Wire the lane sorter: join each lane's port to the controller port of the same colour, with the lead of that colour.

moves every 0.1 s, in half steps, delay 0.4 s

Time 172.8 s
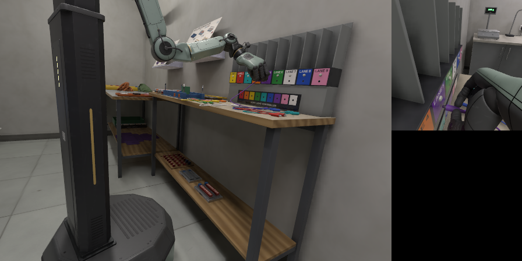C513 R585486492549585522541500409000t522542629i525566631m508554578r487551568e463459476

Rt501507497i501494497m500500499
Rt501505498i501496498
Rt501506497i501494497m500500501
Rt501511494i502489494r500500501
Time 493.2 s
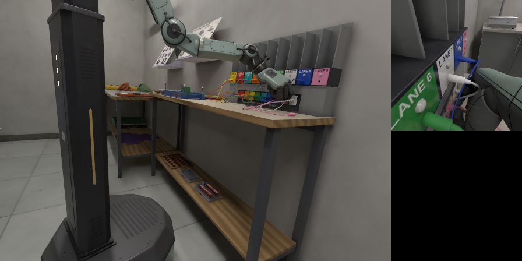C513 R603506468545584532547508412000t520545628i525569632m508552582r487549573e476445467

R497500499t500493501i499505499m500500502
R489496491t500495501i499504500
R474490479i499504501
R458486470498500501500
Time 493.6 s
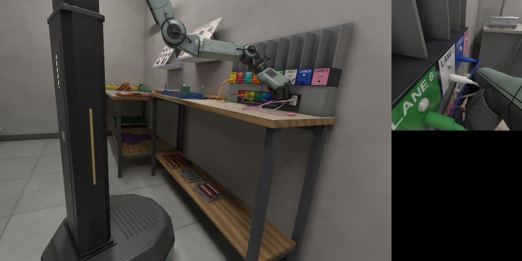C513 R603506469545583532548508413002t522541628i524572631m508552589r487548579e475445467

R443482466494500502500t500501500i500500501
R433480465493498500500t500502500i500498500
R430484460493498500500
R433490454493500500500
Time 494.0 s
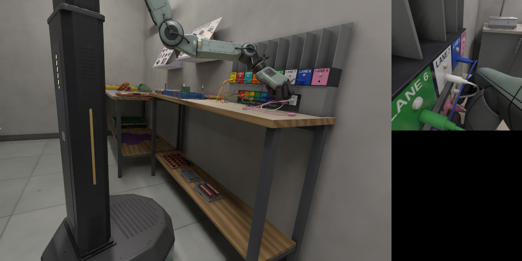C513 R599504466544584532548508413010t522535629i523577631m508552590r487548579e469448465

R439494449493500500500
R452498443493504500500
R476506432496514501500
R500512425498520501500
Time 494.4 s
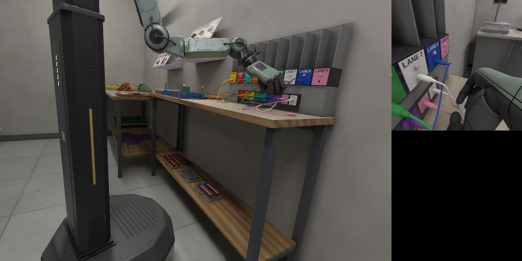C513 R584500457544585528549503413008t522537629i523576631m508552590r487548579e453453463

R518518423500520500500
R528524428500522500500
R539530440498524501500
R545532453498524501500
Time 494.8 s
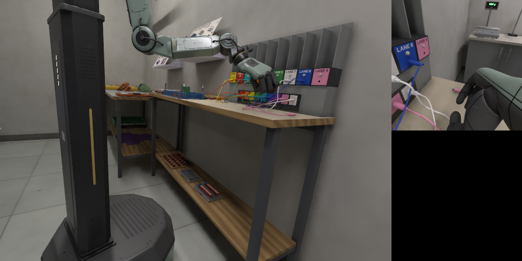C513 R576500442545587521543500410008t522537629i523576631m508552590r487548579e449454461

R544532465500520500500
R536524478500514500500
R518512490497508499500
hold
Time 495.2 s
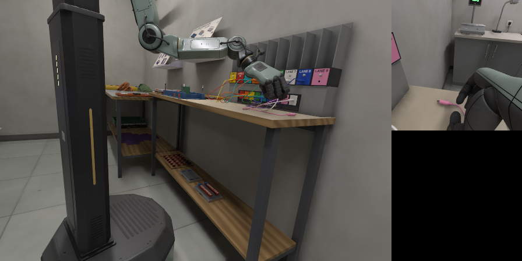C513 R583506427548587514527500404008t522537629i523576631m508552590r487548580e461451458

R498498501500500500500
hold
hold
R508506502500488500500t500499500i500501500
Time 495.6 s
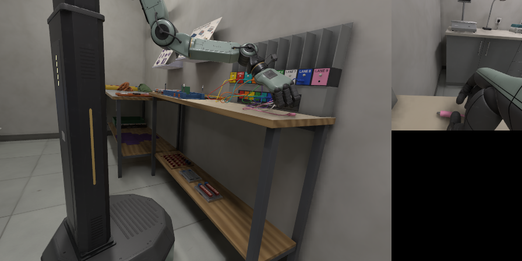C513 R589511423549587509518500402008t522537629i523576631m508552590r487548580e468448458

R517510503500474500500
R517512500500470500500
R514512500500472500500
R508522502500484500500
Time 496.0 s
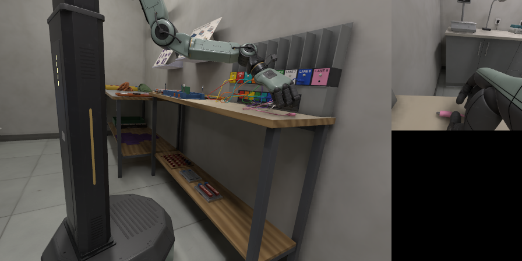C513 R590511423549587510520500402008t522537629i523576631m508552590r487548580e468448457

R507530503
R501528502
R500520500
hold
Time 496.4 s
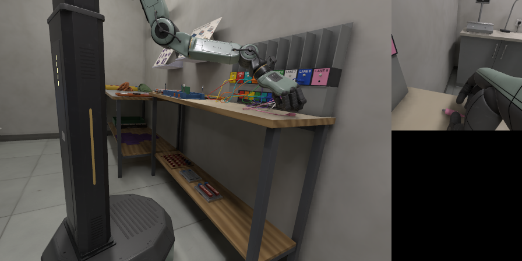C513 R593514423546587520540500408009t522536629i523577631m508552590r487548580e469447455

R497508499500500500500t500499500
Rt499499500
hold
Rt499501500i500499500
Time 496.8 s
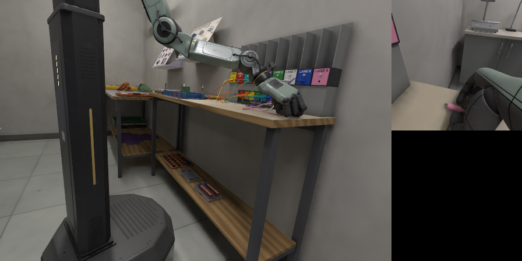C513 R594519424546587520540500408009t523536629i524577631m508552590r487548580e471447454

R497504499t499504500i500495500
R496502498
Ri500495500
Ri500495500
Rt499502500i500495500
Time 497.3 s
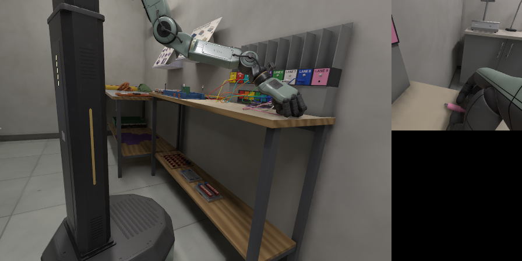C513 R594519424546587520540500408009t523536628i524576630m508552590r487548580e471447454

R498502501t499502500i500495500
Rt499503501i500499500
Rt500501500i500499499
Rt500503498i501496497m500500497r500501497
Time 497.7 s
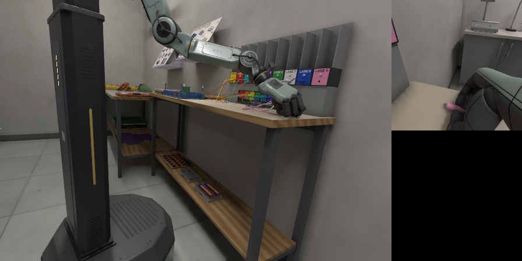C513 R593519423546587520540500408002t523540628i524569631m508552590r487548580e471447454

Rt501506497i502492496m500499496r500500496
Rt500506497
R500498500t500507498i501493497m500500496r500500497
R500482500m500500496r500500497
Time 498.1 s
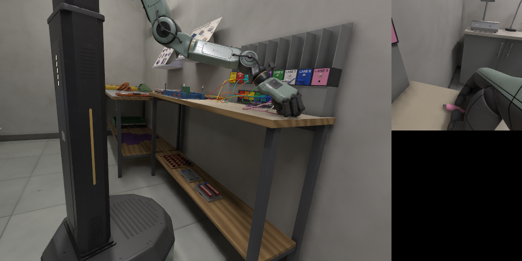C513 R593519424546587520540500408000t523541628i524568631m508552590r487548579e470447454

R503460501500498500500t500505498i500495498m500500496r500500497
R508434502502494499500t500503499i500497499m500500496r500501497
R512416504502492499500t501503499m500500496r500501497
R520406508501492497500m500501497r500501497
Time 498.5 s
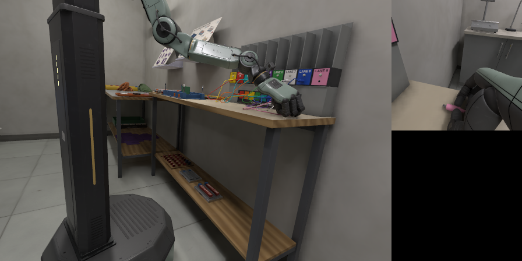C513 R593518424545587520540500408000t522542628i525566630m508552584r487549575e470447455

R528404513501492497500t501504498i501495497m500501498
R538420518500492500500t501505498m500501498r500501498
R546442522500494500500t501506497i501494497m500501498
R547466524t501505498i501495498m500501498r500502498
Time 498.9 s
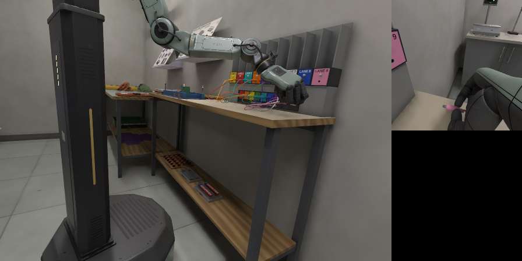C513 R595503424545586522544500410000t522542628i525566631m508552579r487549571e469448454

R542484523t501503499i501497499m500501499
R524496515m500500501r500501500
Rr500499501
R500498500i500497498
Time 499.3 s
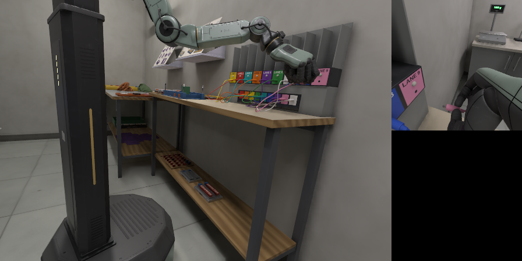C513 R604487429545586525548500412000t522542628i525566631m508553576r487551568e477444454

hold
R503500501
R515500504500508500500
R528500510499514503500
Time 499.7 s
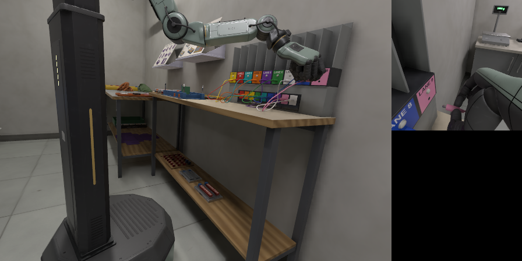C513 R609486431545586525548500412000t523541629i525566631m508553577r487551568e480442455

R531500513499510503500r500500501
R526500514
R518500512
R510498508m500500501
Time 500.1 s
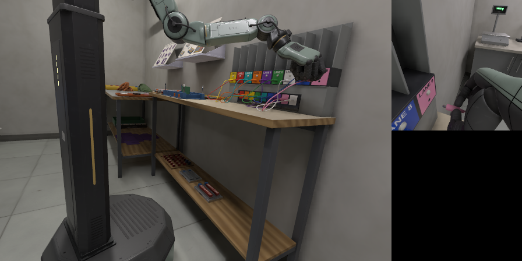C513 R611486432546586523545500411000t523541629i525566631m508553577r487551568e484440456

R508498504
R508498504
hold
Rt501504498i501496498
